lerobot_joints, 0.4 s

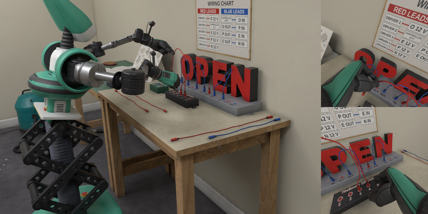R joints 92 64 -85 126 31 -65 132, 579 -152 125, 47 53 -71, 75 -66 0, 11, tips 15 28 124, 15 66 125, 7 43 74, -10 40 66, -22 40 59. L joints 100 35 -73 97 43 -69 123, 684 41 262, 48 -63 -61, -77 -63 5, 0, tips 15 -40 126, 17 -53 126, 7 -45 62, -11 -43 56, -22 -42 51. Torso joints 177. Base. Camera -256 -1699 578, 41 86 -31, 89 -45 -6
{"right_j1.pos": 91.8, "right_j2.pos": 63.7, "right_j3.pos": -85.3, "right_j4.pos": 126.0, "right_j5.pos": 31.5, "right_j6.pos": -65.3, "right_j7.pos": 131.8, "right_grip.pos": 12, "right_thumb_x.pos": 15.1, "right_thumb_y.pos": 28.0, "right_thumb_z.pos": 124.3, "right_index_x.pos": 15.5, "right_index_y.pos": 65.5, "right_index_z.pos": 125.2, "right_middle_x.pos": 6.7, "right_middle_y.pos": 43.4, "right_middle_z.pos": 73.6, "right_ring_x.pos": -10.0, "right_ring_y.pos": 40.2, "right_ring_z.pos": 66.0, "right_little_x.pos": -21.5, "right_little_y.pos": 39.6, "right_little_z.pos": 59.0, "left_j1.pos": 99.8, "left_j2.pos": 35.3, "left_j3.pos": -73.1, "left_j4.pos": 96.7, "left_j5.pos": 43.0, "left_j6.pos": -69.0, "left_j7.pos": 122.9, "left_grip.pos": 0, "left_thumb_x.pos": 14.9, "left_thumb_y.pos": -40.5, "left_thumb_z.pos": 125.8, "left_index_x.pos": 17.1, "left_index_y.pos": -53.4, "left_index_z.pos": 126.2, "left_middle_x.pos": 6.7, "left_middle_y.pos": -44.9, "left_middle_z.pos": 62.5, "left_ring_x.pos": -10.5, "left_ring_y.pos": -43.1, "left_ring_z.pos": 56.1, "left_little_x.pos": -22.0, "left_little_y.pos": -41.9, "left_little_z.pos": 51.0, "t1.pos": 176.7, "forward.pos": 0.0, "left.pos": 0.0, "turn_left.pos": 0.0}

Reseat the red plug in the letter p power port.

{"right_j1.pos": 93.3, "right_j2.pos": 56.7, "right_j3.pos": -86.7, "right_j4.pos": 125.5, "right_j5.pos": 30.2, "right_j6.pos": -70.8, "right_j7.pos": 135.6, "right_grip.pos": 12, "right_thumb_x.pos": 15.1, "right_thumb_y.pos": 28.1, "right_thumb_z.pos": 124.3, "right_index_x.pos": 15.0, "right_index_y.pos": 66.0, "right_index_z.pos": 125.5, "right_middle_x.pos": 6.6, "right_middle_y.pos": 43.4, "right_middle_z.pos": 73.6, "right_ring_x.pos": -10.0, "right_ring_y.pos": 40.2, "right_ring_z.pos": 66.0, "right_little_x.pos": -21.3, "right_little_y.pos": 39.6, "right_little_z.pos": 59.1, "left_j1.pos": 97.1, "left_j2.pos": 41.4, "left_j3.pos": -71.5, "left_j4.pos": 94.4, "left_j5.pos": 57.6, "left_j6.pos": -49.8, "left_j7.pos": 103.3, "left_grip.pos": 0, "left_thumb_x.pos": 16.7, "left_thumb_y.pos": -58.0, "left_thumb_z.pos": 119.8, "left_index_x.pos": 19.3, "left_index_y.pos": -37.5, "left_index_z.pos": 119.6, "left_middle_x.pos": 6.7, "left_middle_y.pos": -44.9, "left_middle_z.pos": 62.4, "left_ring_x.pos": -10.8, "left_ring_y.pos": -43.4, "left_ring_z.pos": 56.0, "left_little_x.pos": -21.4, "left_little_y.pos": -41.4, "left_little_z.pos": 51.6, "t1.pos": 176.9, "forward.pos": 0.0, "left.pos": 0.0, "turn_left.pos": 0.0}
